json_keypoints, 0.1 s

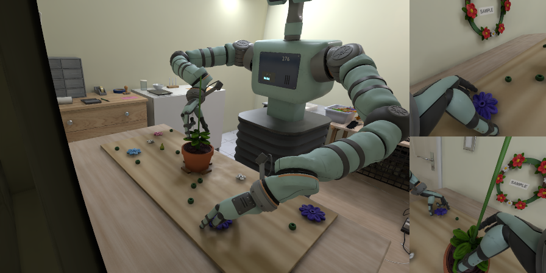R 509 29 954, -6 49 -87, 99 13 0, 49, tips 12 -4 105, 13 77 106, 5 38 53. L 613 270 840, -7 -49 -87, -99 14 0, 52, tips 13 4 104, 13 -83 105, 5 -37 62. Camera 901 557 1207, -58 -72 -37, -79 61 5
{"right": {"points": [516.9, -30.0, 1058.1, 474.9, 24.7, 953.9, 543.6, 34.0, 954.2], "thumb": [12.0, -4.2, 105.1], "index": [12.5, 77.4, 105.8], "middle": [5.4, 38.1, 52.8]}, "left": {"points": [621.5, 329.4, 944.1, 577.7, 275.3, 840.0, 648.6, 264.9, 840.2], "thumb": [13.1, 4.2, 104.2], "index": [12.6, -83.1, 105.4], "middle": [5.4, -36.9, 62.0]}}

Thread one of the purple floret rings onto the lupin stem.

{"right": {"points": [517.0, -30.3, 1053.0, 482.3, 25.5, 948.9, 536.3, 32.7, 949.1], "thumb": [12.2, 4.4, 106.7], "index": [12.8, 68.5, 106.5], "middle": [5.4, 38.1, 52.7]}, "left": {"points": [621.5, 329.4, 944.0, 577.6, 275.2, 839.9, 648.6, 264.8, 840.1], "thumb": [13.0, 4.3, 105.1], "index": [12.7, -83.1, 105.8], "middle": [5.4, -37.0, 62.1]}}
